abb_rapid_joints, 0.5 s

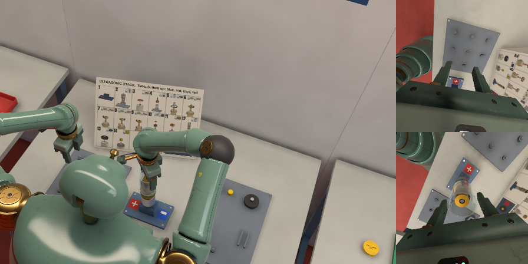R joints 129 3 -127 104 137 -62 140, 406 -6 230, 0 0 -100, 70 72 0, 68. L joints 90 64 -85 122 123 -111 3, 403 279 224, 0 0 -100, 100 -2 0, 50. Torso joints 336. Base. Camera -391 -360 1641, 59 15 -79, 33 -94 7
T_ROB_R: MoveAbsJ [129.2,3.1,-127.2,103.9,136.9,-62.1,140.5], vmax, fine, tool0;
T_ROB_R: g_MoveTo 68.4;
T_ROB_L: MoveAbsJ [89.6,63.7,-84.5,122.3,122.6,-110.7,3.1], vmax, fine, tool0;
T_ROB_L: g_MoveTo 50.0;
Set_torso [336.4];
Set_base [0.0,0.0,0.0];

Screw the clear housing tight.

T_ROB_R: MoveAbsJ [122.0,7.6,-119.2,103.9,130.9,-72.2,108.1], vmax, fine, tool0;
Set_base [0.2,0.2,0.0];
